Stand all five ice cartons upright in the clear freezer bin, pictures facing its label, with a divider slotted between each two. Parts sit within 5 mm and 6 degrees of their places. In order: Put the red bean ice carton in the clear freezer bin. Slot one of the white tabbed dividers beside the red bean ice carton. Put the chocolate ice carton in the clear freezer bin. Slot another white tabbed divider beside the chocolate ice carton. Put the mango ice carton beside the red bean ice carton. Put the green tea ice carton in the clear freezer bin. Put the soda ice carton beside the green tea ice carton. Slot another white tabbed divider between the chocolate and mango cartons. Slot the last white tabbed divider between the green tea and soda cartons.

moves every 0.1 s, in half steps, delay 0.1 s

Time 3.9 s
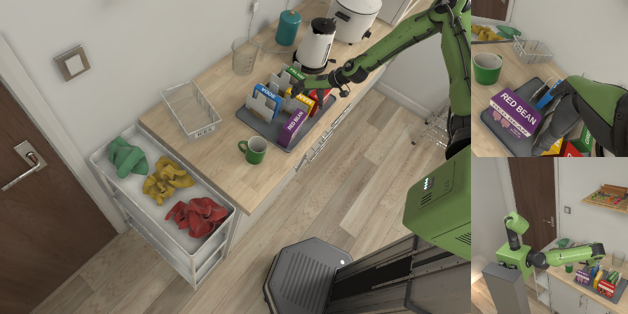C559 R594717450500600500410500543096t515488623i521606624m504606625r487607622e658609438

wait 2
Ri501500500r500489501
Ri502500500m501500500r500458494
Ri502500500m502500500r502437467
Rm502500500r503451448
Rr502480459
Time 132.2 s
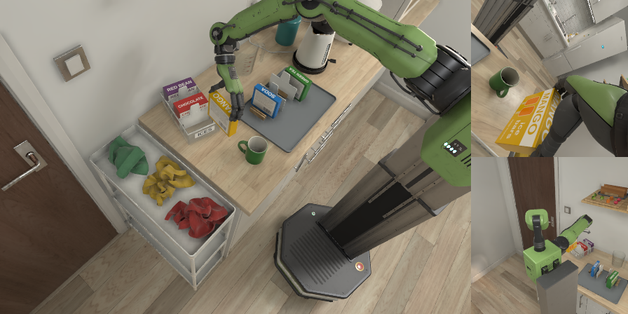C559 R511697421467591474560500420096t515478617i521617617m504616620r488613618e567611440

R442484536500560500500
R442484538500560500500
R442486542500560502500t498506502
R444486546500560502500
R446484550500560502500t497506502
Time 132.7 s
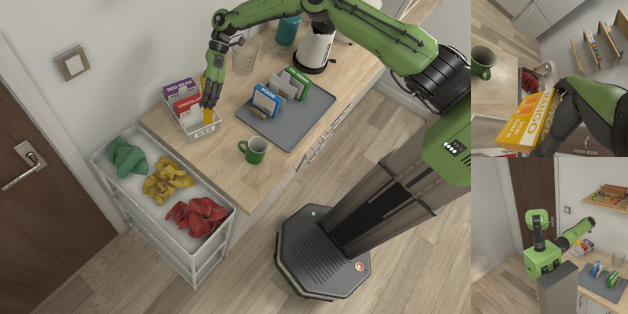C559 R496693432459591495510499401096t516479618i521617617m504616620r488613618e571613445

R448484554500560502500
R452484554500560500500
R456484556500560500500
R460484558500558502500t498506502i500488505m500494501
R464488560500558502500
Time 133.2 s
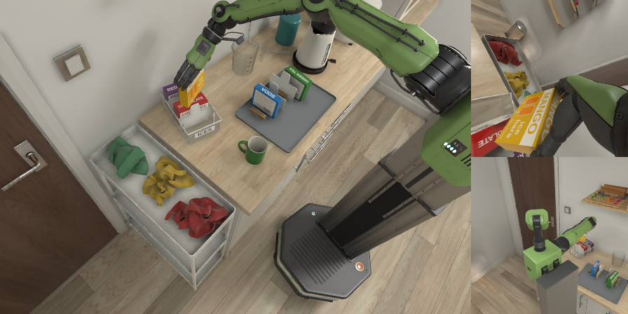C559 R483689447462591517457499410096t516479617i521617617m504616620r488613618e571613445

R470490558502558500500
R474494554502556500500
R482496540500544502500
R490498524500528502500
R496500512500514500500
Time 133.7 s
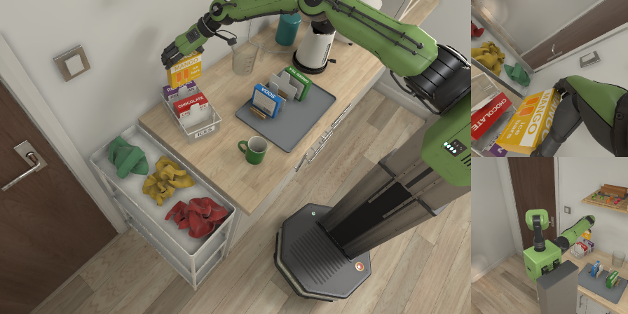C559 R476687462474591533419498441096t516479617i522617617m504616619r488613618e568612442

hold
hold
hold
R500502498
R502514498e500516500
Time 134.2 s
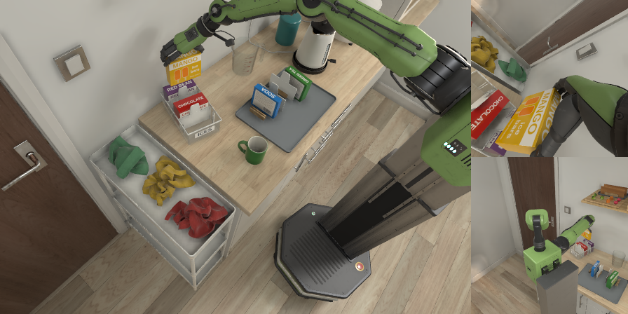C559 R475687464476591534416498446096t516479617i522617617m504616619r488613618e567612441

R500530498e500530500
R500544500e502542502
R500554500e502548502
R500556500e502548502
R498550500e500546500
